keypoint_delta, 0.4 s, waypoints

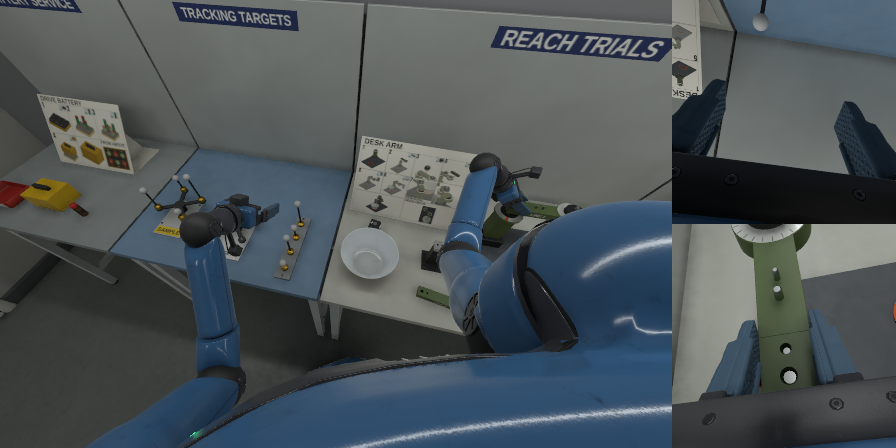R 607 611 510, 79 59 -18, -22 0 -98, 42. L -220 540 454, 24 57 79, -96 0 29, 94. Base. Camera 811, 0 81 58, 100 0 0

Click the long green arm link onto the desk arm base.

R499494499498501490503501510 L501500501500500500500500500 B500500500
